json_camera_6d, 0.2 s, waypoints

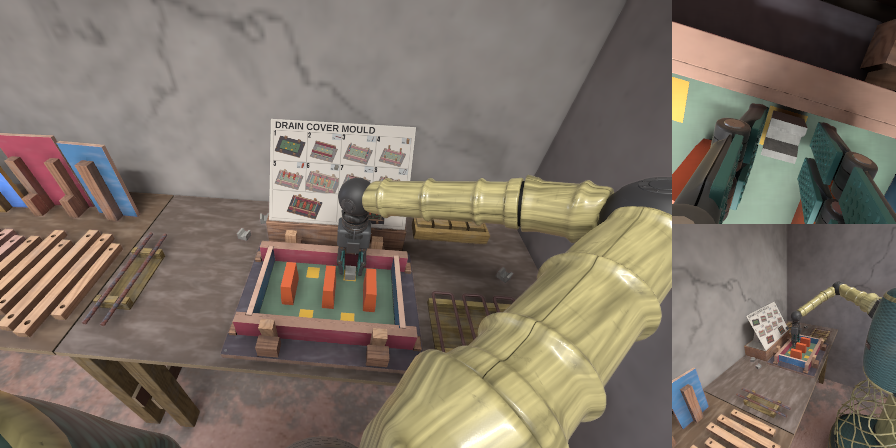R 42 111 866, -3 75 66, 100 7 -4, 36. Base. Camera 1492, 3 -74 -67
{"arm": {"position": [0.042, 0.111, 0.866], "rotation": [0.076, -0.660, 0.747, 0.997, 0.071, -0.038], "gripper": 0.036}, "base": [0.000, 0.000, 0.000]}

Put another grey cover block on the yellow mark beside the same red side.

{"arm": {"position": [0.083, 0.067, 0.827], "rotation": [0.085, -0.659, 0.748, 0.996, 0.076, -0.046], "gripper": 0.044}, "base": [0.000, 0.000, 0.000]}
